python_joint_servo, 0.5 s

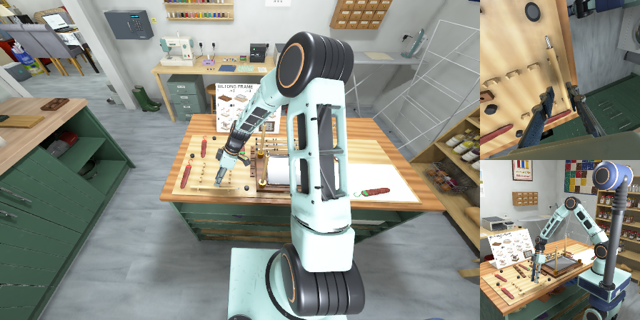R joints -4 41 19 110 20 36 94, 414 254 76, -19 37 -91, -98 0 20, 32. Torso joints 444. Base. Camera -2 137 717, 65 2 -76, 3 -100 0
arm.servo_j([-0.062, 0.718, 0.337, 1.923, 0.351, 0.623, 1.645])
arm.gripper.move(0.032)
torso.move(0.444)
base.move(0.000, 0.000, 0.000)

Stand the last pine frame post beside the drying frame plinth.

arm.servo_j([-0.040, 0.736, 0.357, 1.928, 0.370, 0.608, 1.620])
